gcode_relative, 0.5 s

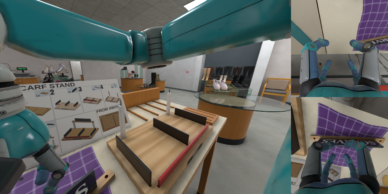R 328 1 148, 1 -1 -100, 49 87 0, 36, tips 0 -25 123, 24 0 123, 0 24 123, -24 0 123. L 382 328 231, 0 0 -100, 70 -71 0, 70, tips 0 42 123, 42 0 123, 0 -42 123, -42 0 123. Base. Head -42 16. Camera 146 -62 320, 72 -64 -27, -66 -75 0

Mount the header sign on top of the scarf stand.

T1 G91 G1 X9.2 Y36.0 Z-31.0 A-0.2 B0.0 C0.1 S35.9
T2 G91 G1 X0.0 Y0.0 Z0.0 A0.0 B0.0 C0.0 S69.9
